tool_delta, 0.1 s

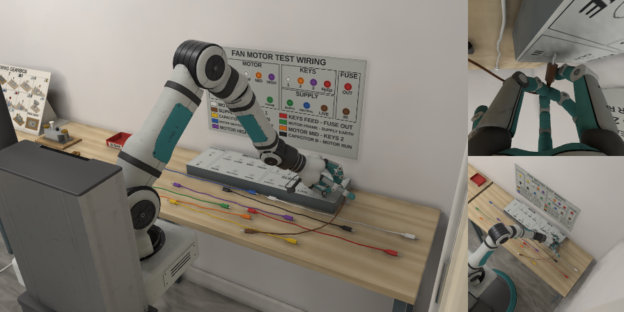R 298 722 1165, 84 54 9, 43 -75 51, 0, tips 0 -5 133, 29 -9 147, 5 4 133, -6 5 134, -111 -36 130. Base. Camera 814, -2 46 89, 100 5 0

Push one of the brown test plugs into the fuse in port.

R496503498500500500507t500518483i500501500m488486485r512487484l500500500 B500500500
